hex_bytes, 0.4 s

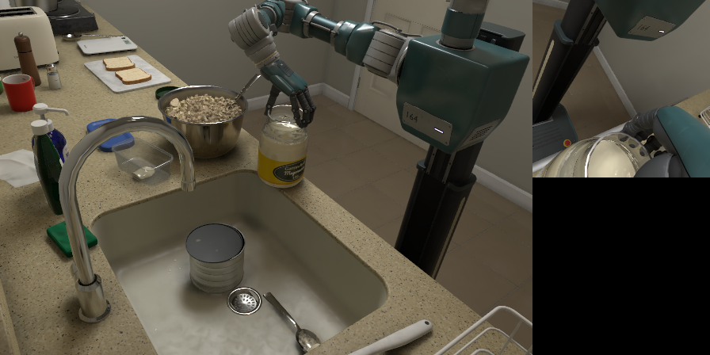R 84 475 966, 0 100 1, 93 0 -36, 83, tips 15 -5 125, 21 93 126, 4 94 126, -13 90 122, -27 87 110. Camera 824, 4 56 82, 100 -7 0

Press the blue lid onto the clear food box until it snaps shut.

7F98038218008008004B0800800800800800800800800800800800800800800800
